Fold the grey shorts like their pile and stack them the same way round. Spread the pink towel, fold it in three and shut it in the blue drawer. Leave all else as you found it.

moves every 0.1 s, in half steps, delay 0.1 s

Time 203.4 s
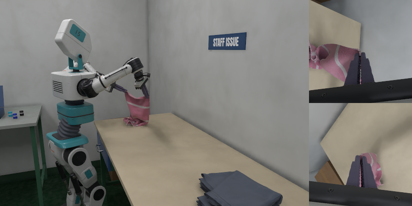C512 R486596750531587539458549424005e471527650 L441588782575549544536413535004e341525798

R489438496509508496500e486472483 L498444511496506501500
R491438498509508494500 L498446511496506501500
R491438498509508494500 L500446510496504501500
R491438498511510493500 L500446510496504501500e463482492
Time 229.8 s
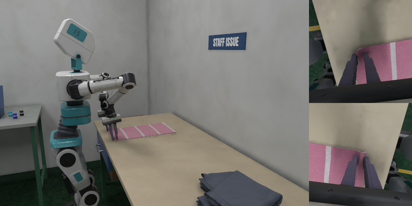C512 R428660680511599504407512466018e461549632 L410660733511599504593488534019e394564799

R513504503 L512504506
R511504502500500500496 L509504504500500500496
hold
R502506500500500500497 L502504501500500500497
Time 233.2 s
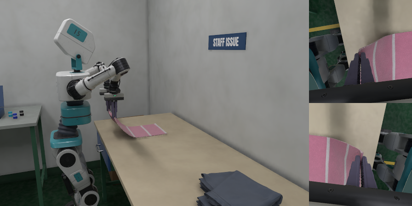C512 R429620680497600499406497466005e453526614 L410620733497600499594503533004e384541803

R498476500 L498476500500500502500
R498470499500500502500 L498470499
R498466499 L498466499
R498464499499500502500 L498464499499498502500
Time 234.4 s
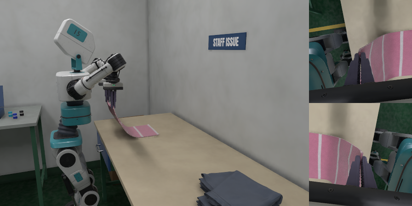C512 R428601680495600498406494466005e448520610 L409602733495600498594505534004e380533802

hold
hold
L500500500
hold
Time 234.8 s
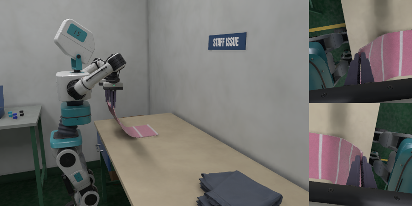C512 R428602680495600498406494466005e448520610 L409602733495600498594506534004e380533802

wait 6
R500512500 L500512500
R502526500 L500526500
R502532500 L500532502
R502532501 L502532501
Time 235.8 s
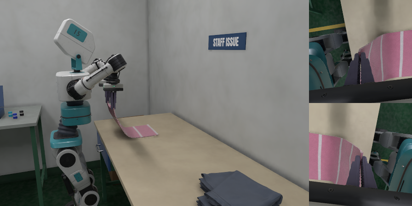C512 R428604680495600498406494466005e449521610 L409604733495600498594506534004e381534802

R502532501500500502500 L502532501
R502534501e508510508 L504534501499500502500
R504536501499500502500e509510510 L504536501499500504500
R504536501499500504500e510516508 L504536501
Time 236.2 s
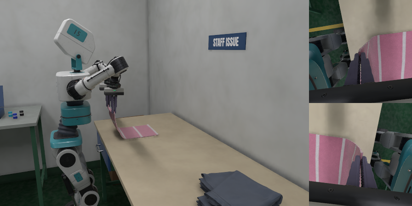C512 R428612680494600498406494466005e451524612 L409612733494600498594507534004e382538803

R507534503499500504500 L505536503499500502500
R507534503499500504500 L507534503497500505500
R509534504499500504500 L509534504e508514498
R511534504497500505500 L511534504499500504500
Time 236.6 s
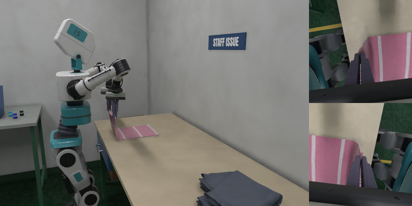C512 R430621681490599497407490466005e455529615 L411621734490599496594510533004e385543803

R513534503496502507500 L514532505498500509500
R518532506496500509500 L518532508496500511500
R522532507496500511500 L523532509494500512500
R525530509497500513500 L525530509494500512500
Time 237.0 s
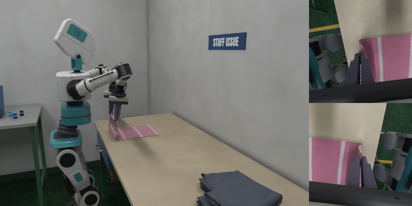C512 R433627682485599494407484466005e457534617 L414627735485599495593516533004e387547802

R525530509495500514500 L525530509497500513500
R525530509495500514500e510528518 L525530509497500513500
R525528509495500514500e508526519 L525528509495500514500
R523526509495500514500 L523526509494500512500
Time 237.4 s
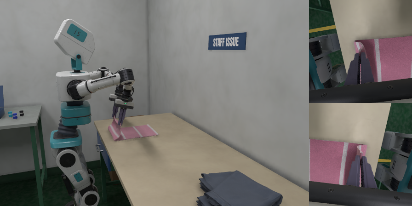C512 R439635684473596490410472467005e460543621 L420635737473596491590528532004e392554800

R523524509495500514500 L523524509494500512500
R523524509495502514500 L525524509495500514500
R522524507495502514500 L524524507495500515500
R522522507497500513500 L524522507495500514500
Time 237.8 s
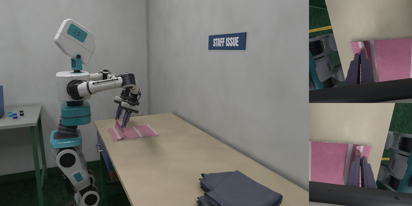C512 R444641686463592487413461470005e462551626 L425641739463592487587539531004e397559796

R522522507497500513500 L523522509496502511500
R518522508494500512500 L520522508496502511500
R516522507494500512500 L518522506497500513500e523518474
R516522507496502511500 L518524506496500511500e521520475
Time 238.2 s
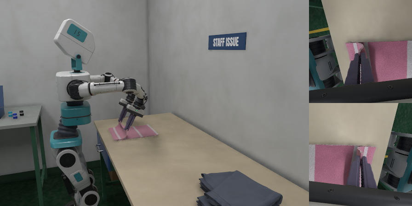C512 R449646688454587483418451471005e462558632 L430646741454587484582549529004e402564790

R515522505496502511500 L516522507496502509500e519520475
R514522505496500509500 L514522507496502509500
R511522504498500509500 L514522505498500511500
R511520504497500507500 L511518504498500509500
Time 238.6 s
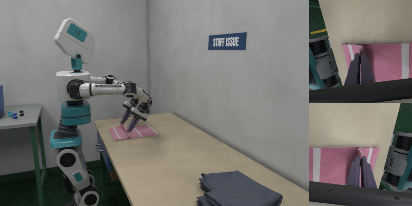C512 R452651689447583482422444473005e461565638 L434651742447583481578556526004e407570784

L507510503
R500502500498500500500
hold
hold
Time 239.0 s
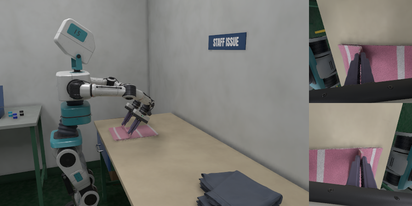C512 R453652689445581481423441474005e461567640 L435652742445581481577559526004e408571783

R500500500500500502523 L500500500500500502524
hold
L500502500500500500500
hold
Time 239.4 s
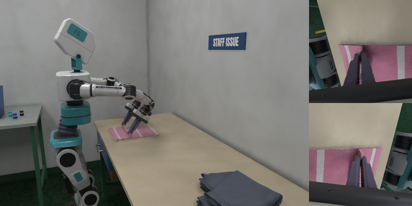C512 R453653689444581481424441474013e461567640 L435652742444581481576559526016e408571782

L500500500
hold
R502500501
R506502509501500498500 L509502496501500498500
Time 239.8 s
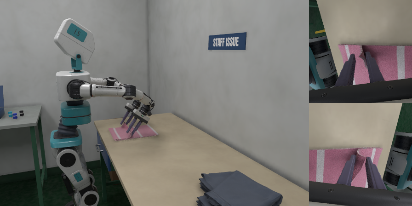C512 R453653689444581481424441474028e461567640 L435653742444581481577559526028e408571783

R510504516501500496500 L519504493501500496500
R515506519501500494500 L523504493501500496500
R517504521503500493500 L524504496503500493500
R517502521503500493500 L526502496503500493500
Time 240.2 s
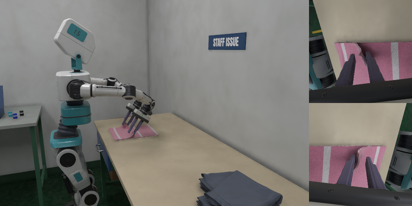C512 R456653693447583482421444473028e460568644 L440654741448583482579555527028e410572780

R521502518502500491500 L529502499502500491500
R524502517504500491500e496488511 L529502501504500491500
R526500516504500489500 L530500503504500489500
R528500516503500487500 L532500505503500487500
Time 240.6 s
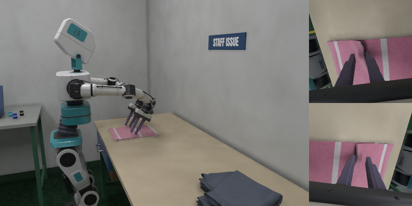C512 R461654697453587484418451472028e459566647 L446654741453587484582549528028e411571777

R530500515505500486500 L533500509505500486500
R532498515505500486500 L535498508505500486500
R532498515505500486500 L535498508505500486500
R532496513505500486500 L533496511505500486500
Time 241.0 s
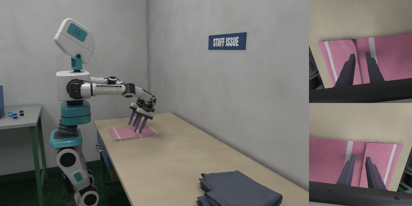C512 R468653700463592487413460470028e459565648 L454654743462592487587540529028e412569777

R533494509505500486500 L532494513503500487500e502486501
R532490507506500488500 L528490514504500489500e500480502
R532484505504500489500 L528484516504500489500
R532480505504500489500 L527480518504500489500
